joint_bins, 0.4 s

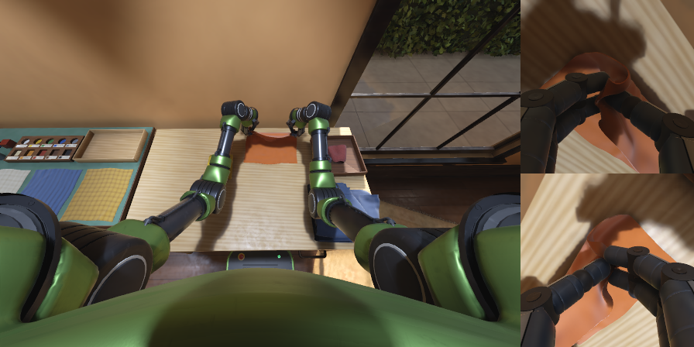R joints 0 26 84 28 -71 134, 707 -174 931, 18 0 -98, -71 -69 -13, 0, tips 0 -6 142, 12 6 144, -12 7 145. L joints -12 31 76 23 -66 138, 718 48 927, 18 0 -98, 64 -76 12, 0, tips 0 5 142, 12 -6 145, -12 -7 145. Torso joints 638. Base. Head 0 62. Camera 100 -1 1625, 47 0 -88, 0 -100 0

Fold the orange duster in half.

128 119 125 128 127 128 0 128 128 128 128 128 128 128 128 128 127 122 122 129 127 131 0 128 128 128 128 128 128 128 128 128 128 128 128 128 128 128
